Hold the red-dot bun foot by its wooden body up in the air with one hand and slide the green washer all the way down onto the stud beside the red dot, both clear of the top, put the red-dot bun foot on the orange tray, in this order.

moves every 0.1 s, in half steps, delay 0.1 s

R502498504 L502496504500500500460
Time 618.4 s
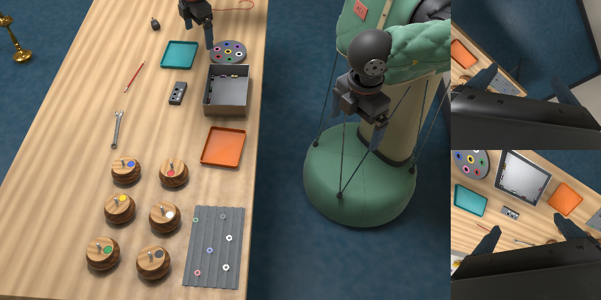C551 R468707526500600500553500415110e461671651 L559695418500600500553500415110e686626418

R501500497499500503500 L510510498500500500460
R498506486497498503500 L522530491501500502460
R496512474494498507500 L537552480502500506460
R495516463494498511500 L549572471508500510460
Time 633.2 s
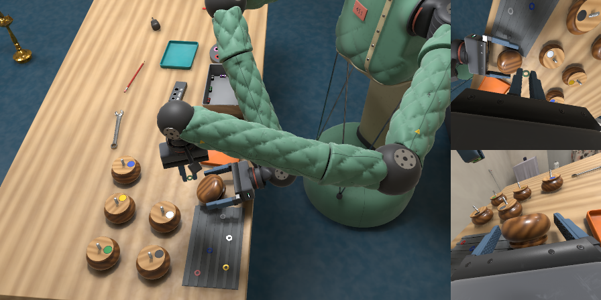C551 R469766431402519489491511599106e492679534 L462737421500600500402500482015e584711406

R502496504500500500460
R502496504500500500490
R501496502500500500490
R501496502500500500490
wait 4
R502490504 L502492504
R500482504497500499500 L502488504
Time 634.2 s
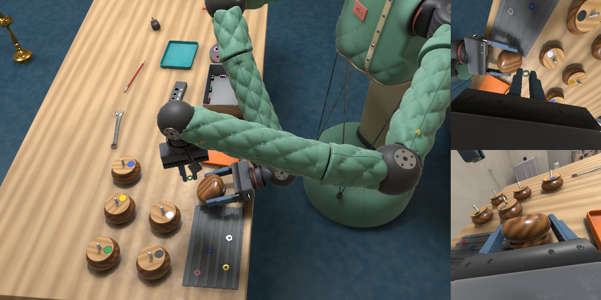C551 R469766431402519489491510599089e492679534 L462737421500600500402500482015e584711406

R500474504483502496500 L502482506e490492506
R500468506466504490500e492514501 L502476510e490480506
R500466511445508486500e467524531 L502472514e490470506
R499464513426512483500e453542543 L503472518e488476507
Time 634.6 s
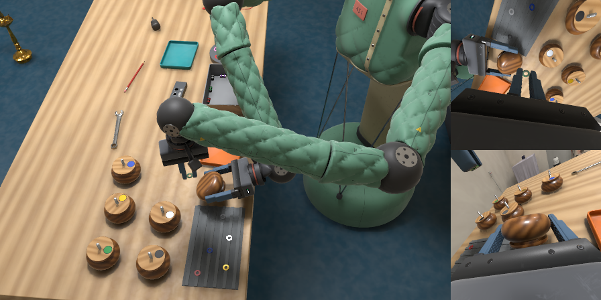C551 R469762431403521488493522597089e490677537 L462735422500600500402500482015e584708406

R494468518417516482500e450550547 L504468524
R497472519417518482500e456554544 L504472531
R498474520418518480500e456558546 L506474534e486482508
R497474523415520479500e458562550 L507476538e487470505
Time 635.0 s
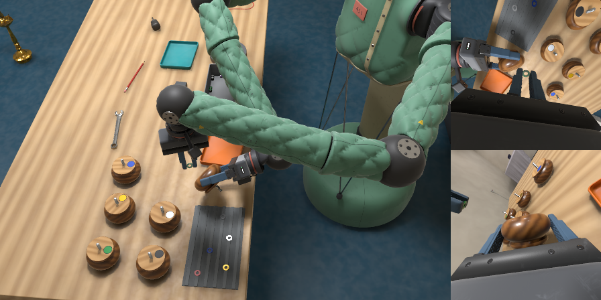C551 R468756434405526485509572569089e480684548 L463729426500600500402500482015e584703406

R496476528420520479500e462566548 L508478540e490476506
R497480529420522479500e464570549 L509482542
R495480530417522478500e468574548 L507486543
R494482528419524477500 L507488543
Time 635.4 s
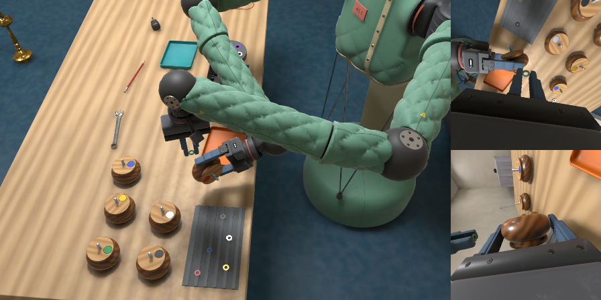C551 R468752439407532482530594514089e471695560 L464725434500600500402500481015e584698406

R493484531421524476500 L507490543
R496488532421526476500e480584545 L507492543
R496490532420528475500e485584543 L508496544
R495488530422528474500e491588541 L507498543
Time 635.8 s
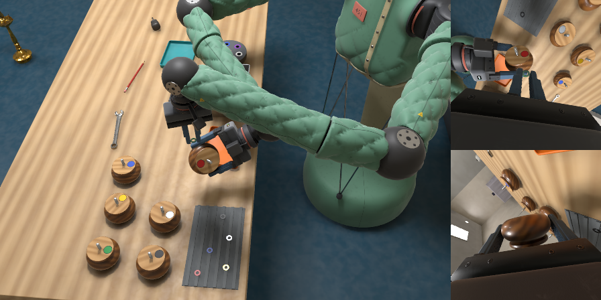C551 R466749445410537478543578453089e465711571 L465724443500600500402500482015e583697407

R496492532425528475500e495594541 L507502543
R494492533427528474500e499590539 L506502541
R494494528436526477500e504580531 L506502536
R497494523449522482500e507564521 L506502530
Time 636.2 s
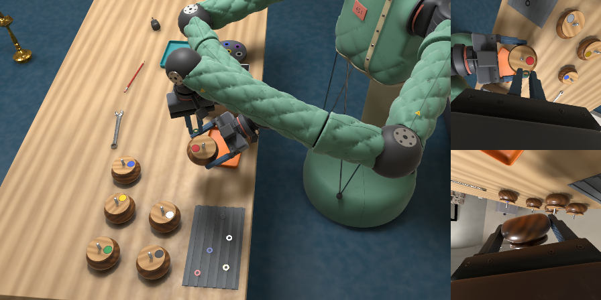C551 R465748452413542475539530413089e463729581 L466725451500600500402500482015e581698408

R500494515465514489500e505542513 L505502524
R500496511480508493500 L504502516
R500496506492504497500 L502498510
R502496504497502499500
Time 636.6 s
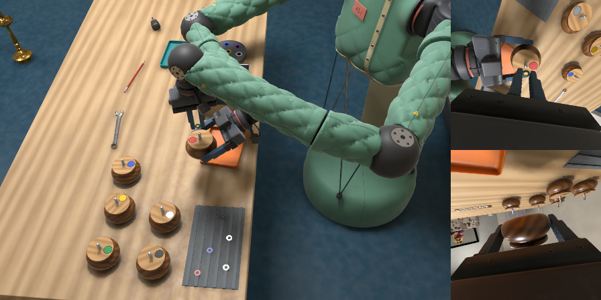C551 R464747455414543473530501405089e463737585 L467726456500600500402500482015e581698408

hold
L502498504
hold
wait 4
L501512502
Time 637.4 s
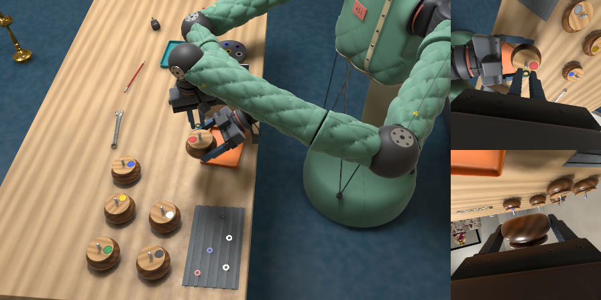C551 R464747455414544474529500404089e464738585 L467726456500600500402500482015e581698408

L501526502
L501528502
L501518502
L501508502
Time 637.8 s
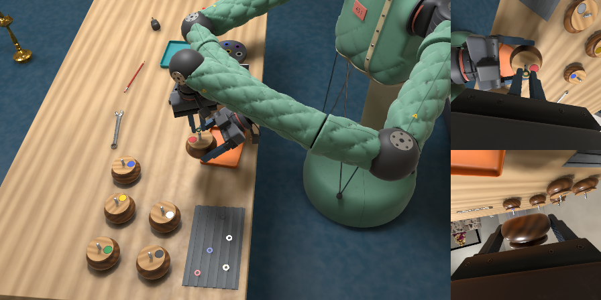C551 R465747455414544474529500404089e464738585 L467730456500600500402500482015e581701408

L502502504
hold
hold
hold
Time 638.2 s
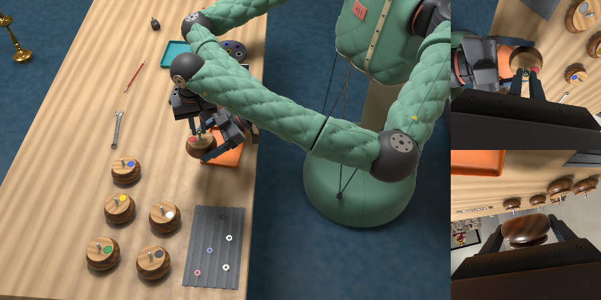C551 R465747455414544474529500404089e464738585 L467732456500600500402500482015e581702408

L501498502
L501500502
L502502504
hold
L502500504
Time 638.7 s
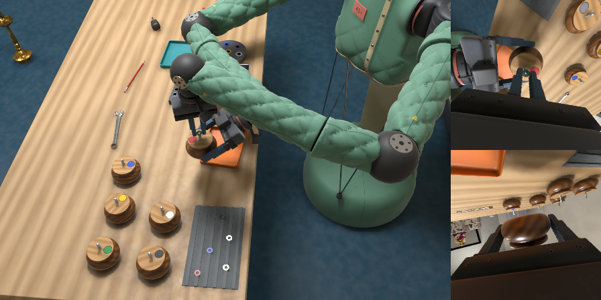C551 R464747455414544474529500404089e464738585 L467733456500600500402500482015e581702408

L501502502
hold
hold
hold
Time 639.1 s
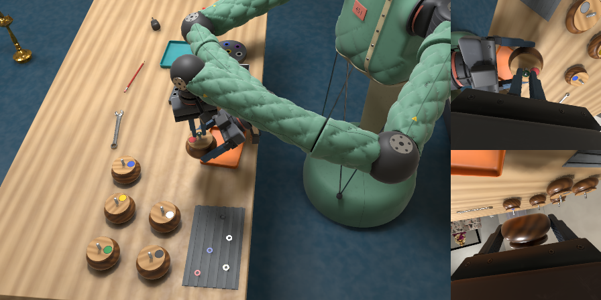C551 R464747455414544474529500404089e464738585 L467734456500600500402500482015e581703408

L500502504
L500510504
L502514504
L502514504
L502512504
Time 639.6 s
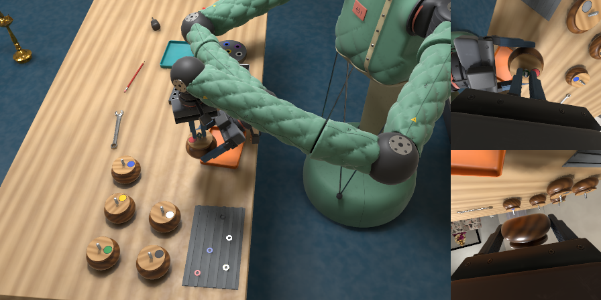C551 R464747455414544474529500404089e464738585 L467736456500600500402500482015e581704408

L502510504
L502508504
L501504502
L501502502
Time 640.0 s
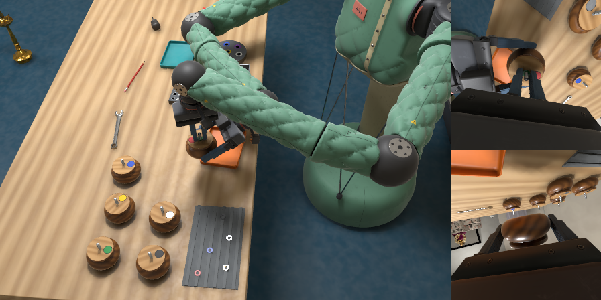C551 R465747455414544474529500404089e464738585 L467739456500600500402500482015e582706407

hold
hold
hold
L501500502500500500510
L501500502500500500508
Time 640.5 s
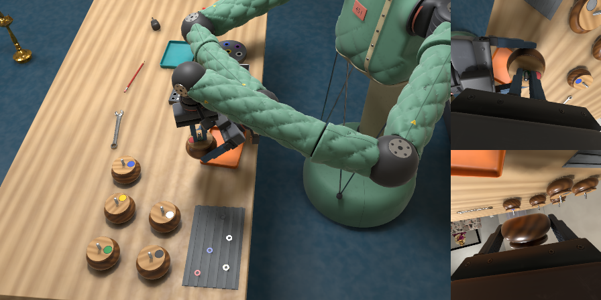C551 R464748455414544474529500404089e464738585 L467739456500600500402500482015e582706407

hold
R502494504
L502494504
L502482504e488494507
Re500502500 L501464502e488482507
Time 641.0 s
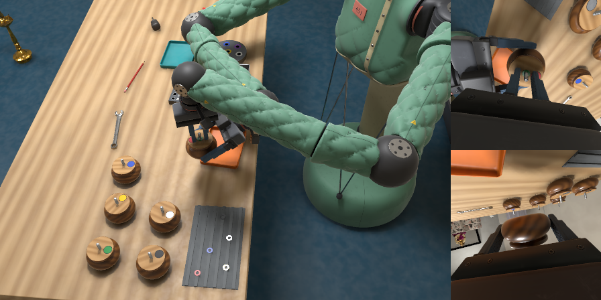C551 R464747455414544474529500404089e464738585 L467739456500600500402500482023e582706407

L499442503
R506500510 L500432496
R514500523 L502422478e492460508
R525508539 L504430457e508444499
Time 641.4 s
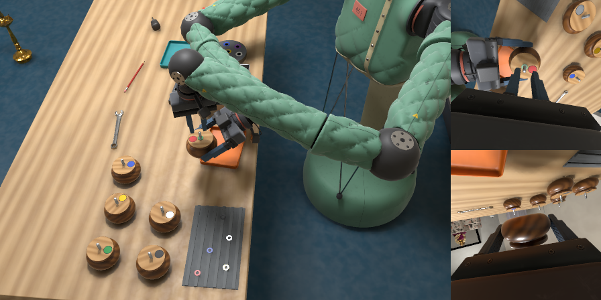C551 R465748456414544474529500404089e463738585 L467727455500600500402500482023e581700408

R536516556 L506442437e516448496
R540522561 L505458424
R540542561 L506474415
R532546552 L503480423
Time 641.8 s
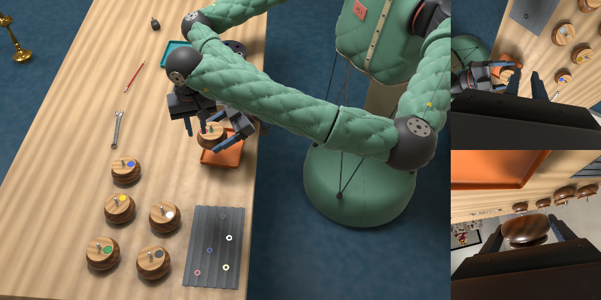C551 R473752467414543473530500405089e462742592 L468717440500600501402500482023e586690406

R527558545e505538533 L504488436
R523560534e506536526 L503490455
R514554523e508532518 L504492472
R507546512e507528512 L504496488
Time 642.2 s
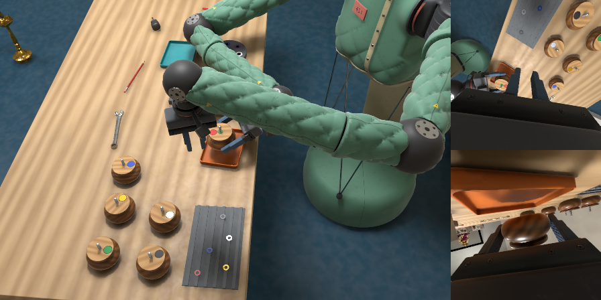C551 R478764475414543473529500404089e463749598 L469714427500600501402500482023e589689404

R503538507
R502536506 L496500502
R494498502500500500500 L495500504
hold
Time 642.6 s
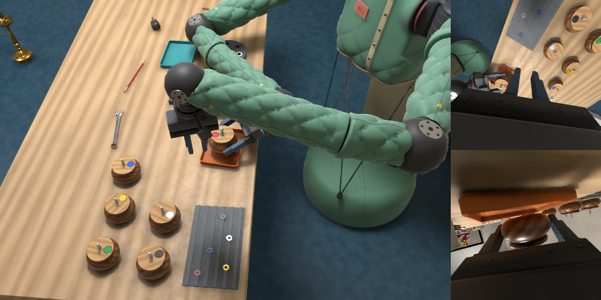C551 R478767475414543473529500404089e464751600 L469714425500600500402500482023e590689404

L498496505
hold
hold
R499498503500500500500e499492492
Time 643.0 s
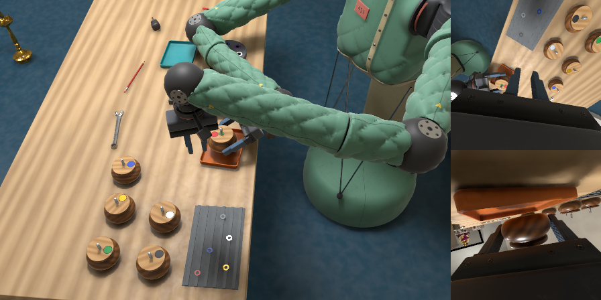C551 R478766475413542473529500404089e464751600 L469714426500600500402500482023e589689404

Re494480492
Re494472490
Re492472492
L510492502
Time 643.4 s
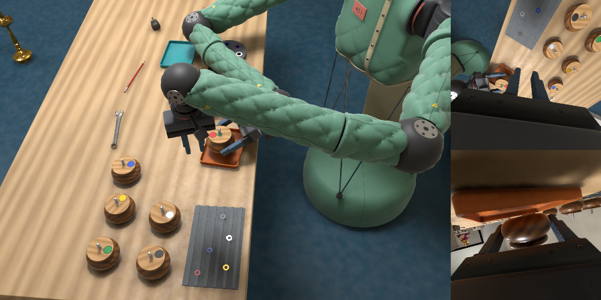C551 R477767476413542473529500404089e462747599 L468715426501600500402501482023e589689404

R508492503
hold
hold
R501498502e497494499
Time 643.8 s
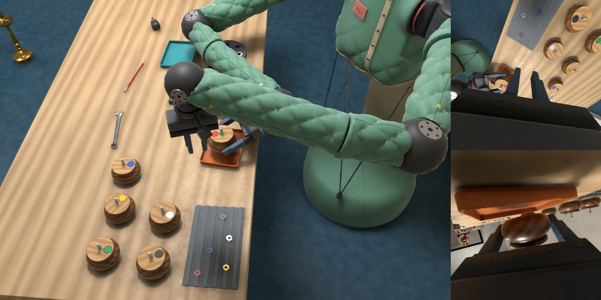C551 R478766475413542473530500404089e462745598 L469714426500600500402500482023e590689404

R501496502e492468492 L499498503
Re487446490
Re486434488
Re488434488
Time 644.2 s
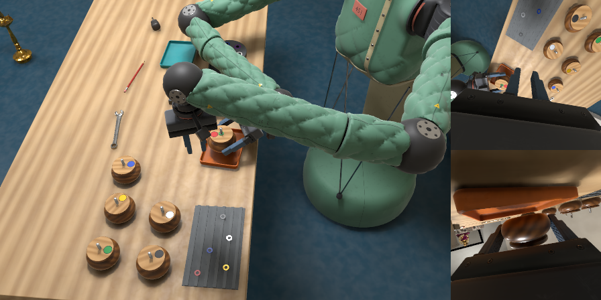C551 R478766475413542473529500404089e460738597 L469714426500600500402500482023e590689404

Re491432484
Re493432483
Re495430483
Re499434481
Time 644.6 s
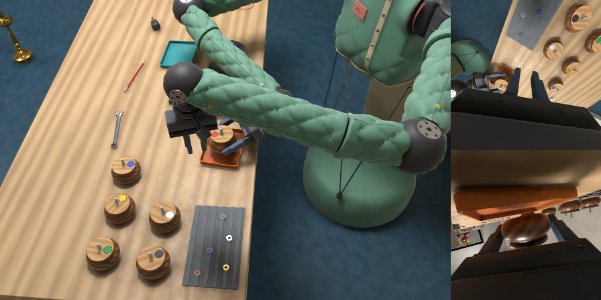C551 R478766475413542473530500404089e458722594 L469714426500600500402500482023e590689404

Re499436483 L502496504
Re502436480
Re506438478 Le483510507
Re505464485
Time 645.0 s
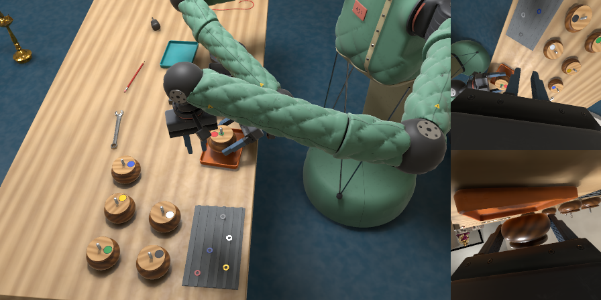C551 R478766475413542473530500404089e458707590 L469714426500600500402500482023e590689404

hold
hold
hold
hold
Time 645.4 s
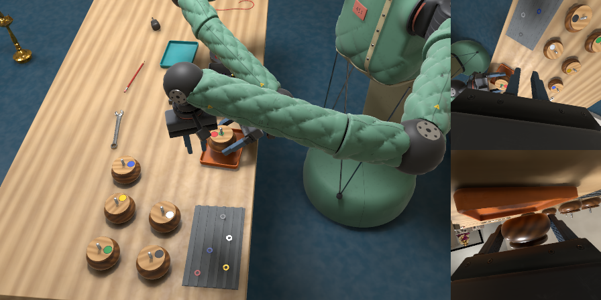C551 R478766475413542473529500404089e458702588 L469714426500600500402500482023e590689404

hold
R504506505
R504516505
R502520506e498516494
R502518506
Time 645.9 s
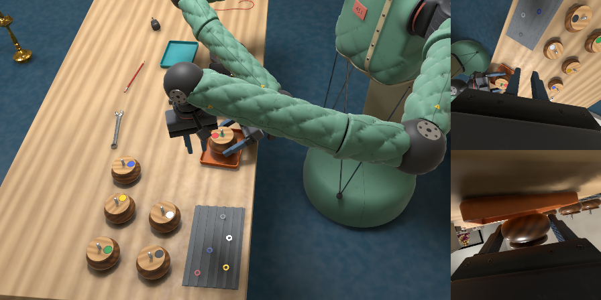C551 R478769476413542473529500404089e458703588 L469714426500600500402500482023e590689404

R504514505
R503508503
R501504502
R501502502
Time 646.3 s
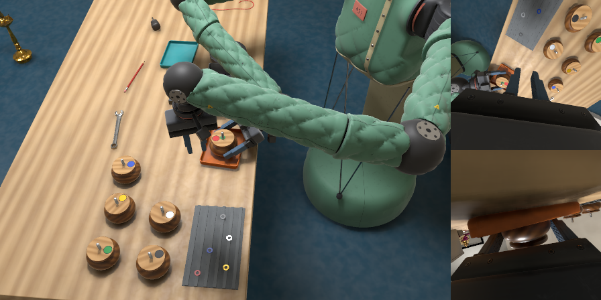C551 R478772476413542473529500404089e459705588 L469714426500600500402500482023e590689404

hold
hold
R502500504500500500513
hold
hold
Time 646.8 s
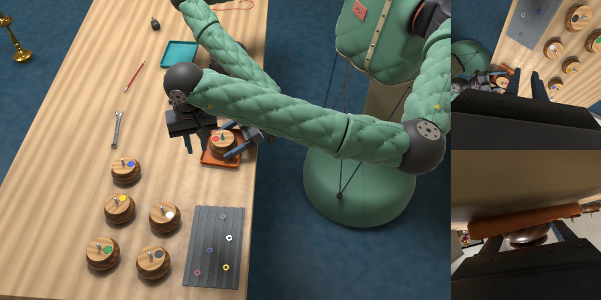C551 R478772476413542473529500404090e459705588 L469714426500600500402500482023e590689404

hold
R501486502
R503470503e499488503
R509446505e501476502
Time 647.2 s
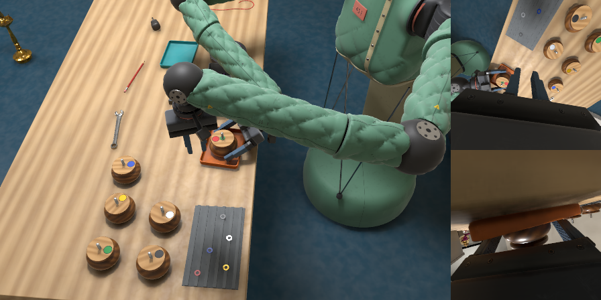C551 R478772476413542473529500404102e459705588 L469714426500600500402500482023e590690404

R518422508e499464503 Le490502506
R528410510e500456504
R538408514e504458498
R544422517e506470493
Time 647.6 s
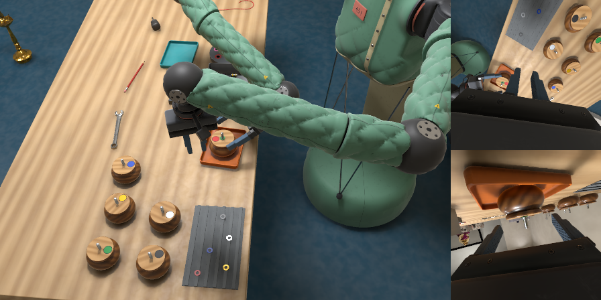C551 R482758477413542473530500405102e459696589 L469714426500600500402500482023e590688404

R540438514e505480491
R528458510e502488495
R514482507e502498495
hold
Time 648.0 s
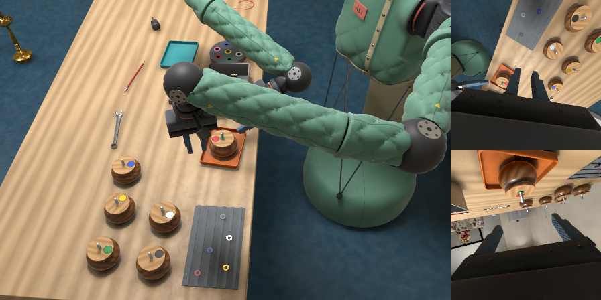C551 R490744480413542473530500404102e460690588 L469714426500600500402500482023e590689404

hold
hold
hold
hold
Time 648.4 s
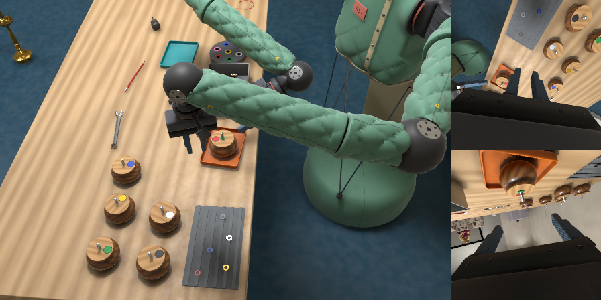C551 R490744480413542473529500404102e460690587 L469714426500600500402500482023e590689404

hold
hold
hold
hold
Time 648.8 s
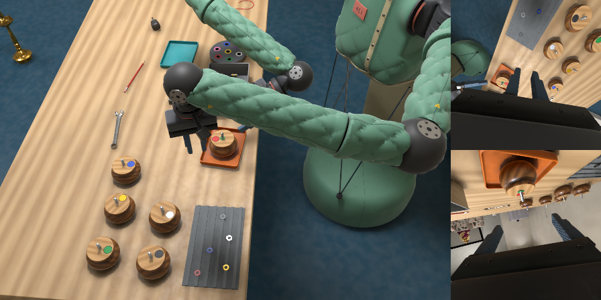C551 R490744480413542473529500404102e460690587 L469714426500600500402500482023e590689404

done
